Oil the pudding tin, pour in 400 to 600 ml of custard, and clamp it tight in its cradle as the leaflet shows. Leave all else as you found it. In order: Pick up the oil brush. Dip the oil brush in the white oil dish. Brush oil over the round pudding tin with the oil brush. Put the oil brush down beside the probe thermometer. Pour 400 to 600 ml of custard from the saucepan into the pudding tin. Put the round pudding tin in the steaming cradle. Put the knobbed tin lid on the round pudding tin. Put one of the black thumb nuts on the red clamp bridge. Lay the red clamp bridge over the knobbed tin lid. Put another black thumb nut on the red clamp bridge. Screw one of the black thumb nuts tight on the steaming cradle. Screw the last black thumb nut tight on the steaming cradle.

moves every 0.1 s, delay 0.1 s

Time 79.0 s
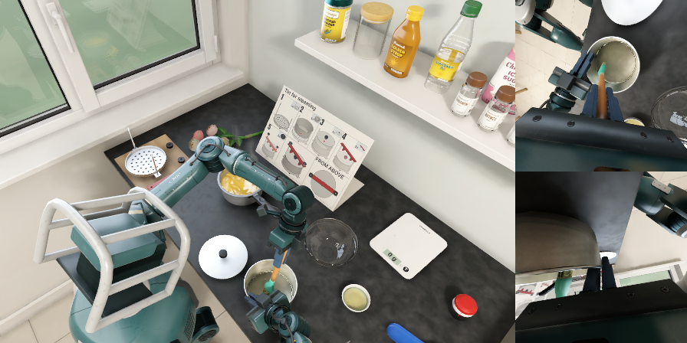C548 R497761357449561561424501436005e533700255 L516731368483595474565530570013e470688432

L500490503514500489500
L501486500512500490500
L506477495509500493500
L511470490505500496500
L513471489
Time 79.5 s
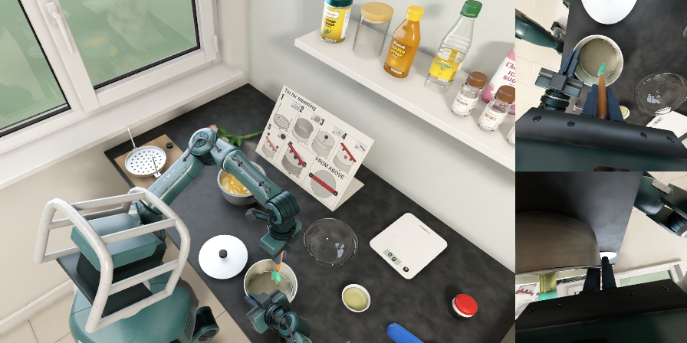C548 R497761357449561561424501436005e533700255 L517724368501600497568501573013e468677427

L510478491
L505488495
hold
L500500500
hold
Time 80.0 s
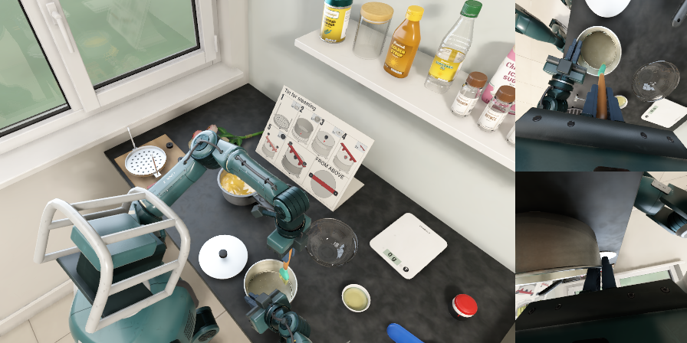C548 R497761357449561561424501435005e533700255 L521714364502600499568499573013e471673421

R500500500500500501523
hold
hold
hold
hold
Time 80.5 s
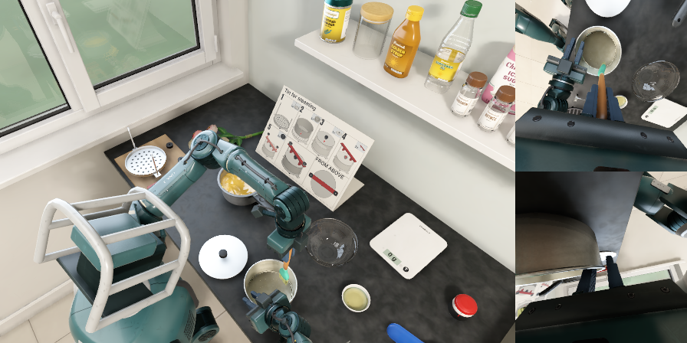C548 R497761357449561561424500435024e533700255 L521714364502600498568500573013e471673421

hold
R500499500
R501495499
R502489497
R504481494
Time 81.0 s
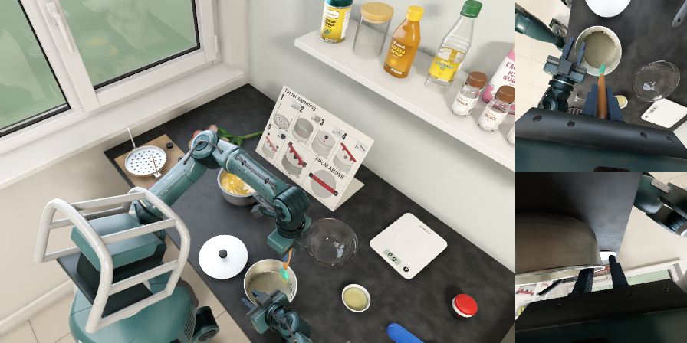C548 R497761357449561561424500435028e533700254 L521714364502600498568500573013e471673421

R507474492
R510469489
R511467486
R511471487
R508479491
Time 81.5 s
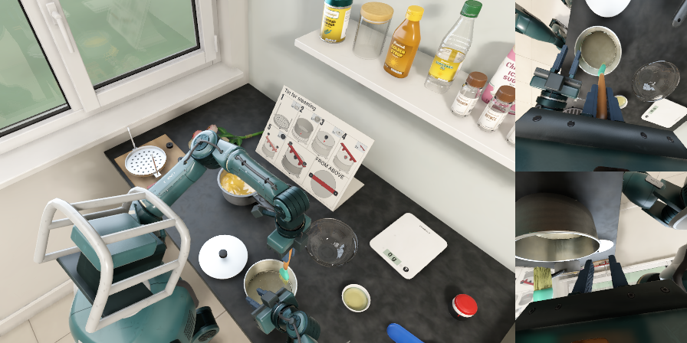C548 R501747352449561561423500436028e529695246 L521714364502600498568500573013e471673421

R504489495
hold
R501499500
hold
hold
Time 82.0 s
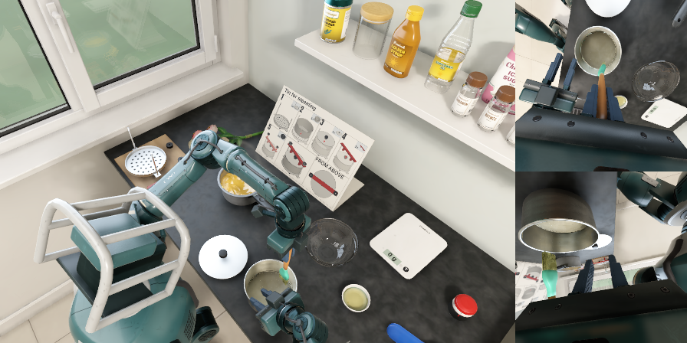C548 R503741350449561561423500436028e527694243 L521714364502600498568500573013e471673421

L497500501499502500500
R500501501500500500508 L492501502499505501500e496499505
R505501504500501500500 L485502503498509503500e494501509
R513500508500503500500 L480502504498512504500
R524499515500506499500 L478502505497513504500
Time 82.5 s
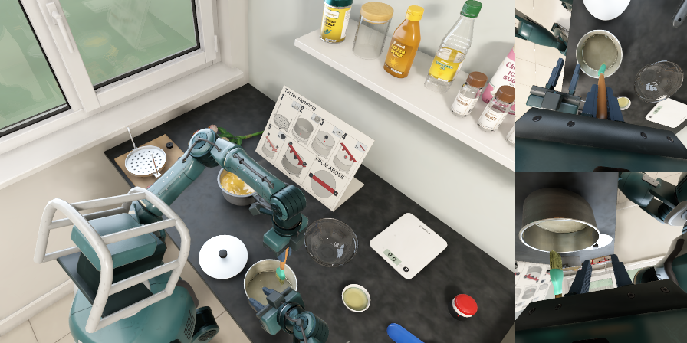C548 R504741350449561561423500436036e527694244 L518715365501600497573502569013e469673423

R533499521500508499500 L478502505497513504500
R538500525500510500500 L482502504498511503500
R541500526500510500500 L488502503499507502500
R540500526500510500500
R538500524500510500500 L498500500500501501500
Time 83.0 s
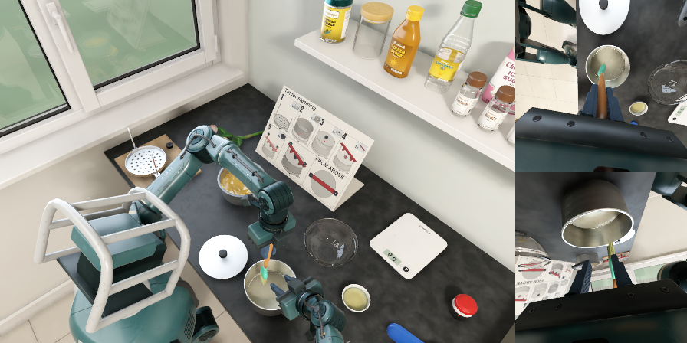C548 R521741361458561567415500447036e530694251 L508716367494600493585509553013e466676429

R528500518501508500500 L500500500
R520500512501505500500
R510500506
R503500502500501500500
hold
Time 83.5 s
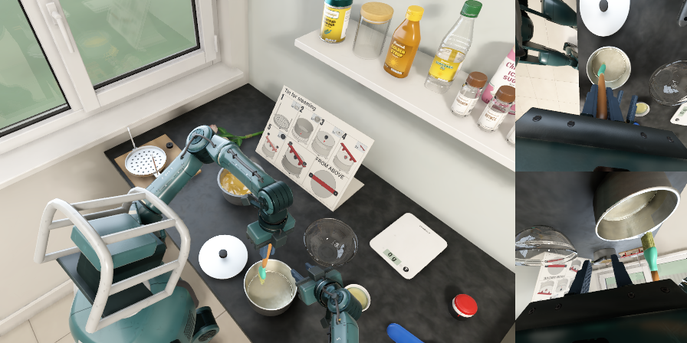C548 R534741369466560572410500457036e533694259 L508716367493600493585510552013e466676429

hold
R498508504
R495518510
R491530517
R490535520
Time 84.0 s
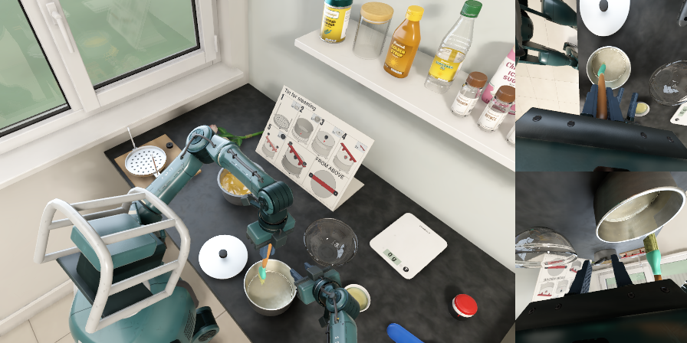C548 R533745371466560572410500457036e533695261 L508716367493600493585509552013e466676429

R491535517
R494530511
R497522506
R499515503
R499507501
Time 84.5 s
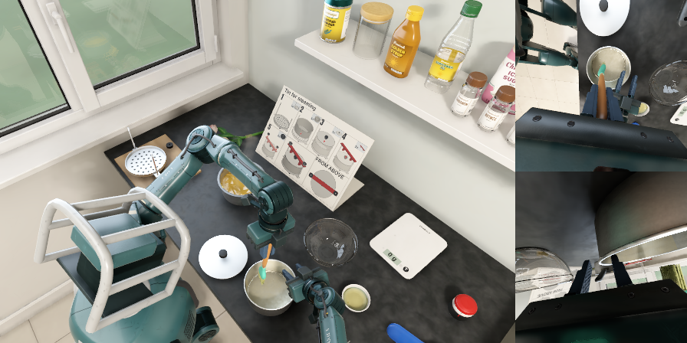C548 R529760378466560572410500457036e536703269 L508716367493600493585509552013e466676429

R499503500
hold
R500500500500500500464
hold
hold
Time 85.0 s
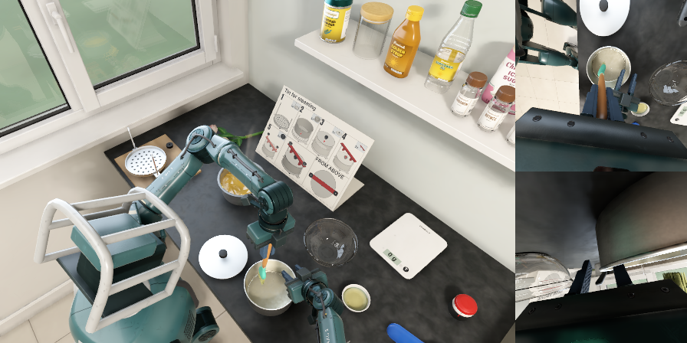C548 R529762378466560572410500457034e536704269 L508716367493600493585509552013e466676429

hold
hold
hold
hold
hold
L499504499500500501500
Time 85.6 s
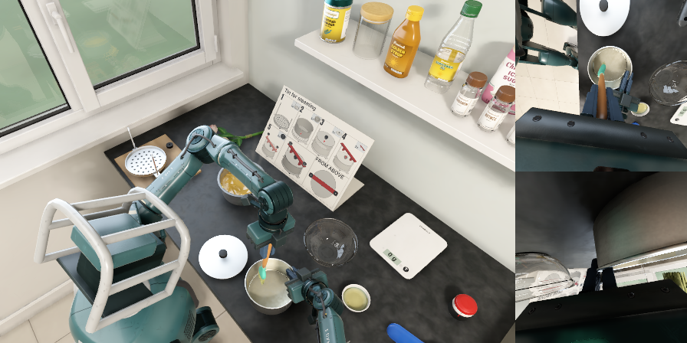C548 R529762379466560572410500457006e536704269 L508716367493600493585509552013e466676429

L498508499499501503500
L497514498499501506500
L497517498499501507500
L498516498499500507500
L497512499499500505500e503505500
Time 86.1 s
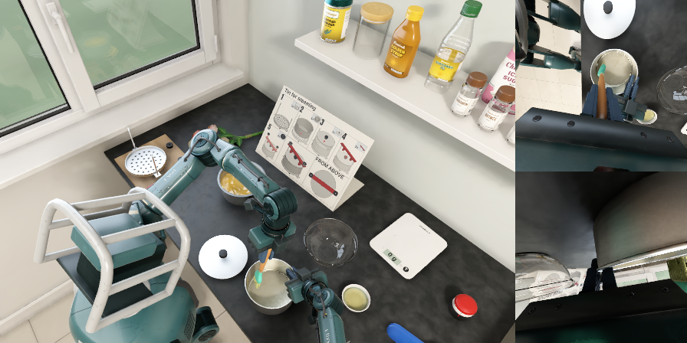C548 R529762379466560572410500457006e536704269 L507722366485599492584517551013e468679429

L493512498e499503503
L490512496500498500500e497502505
L491508491499484500500e495499505
L496503485497470499500e493494504
R501500500 L503500484496462500500e493492502
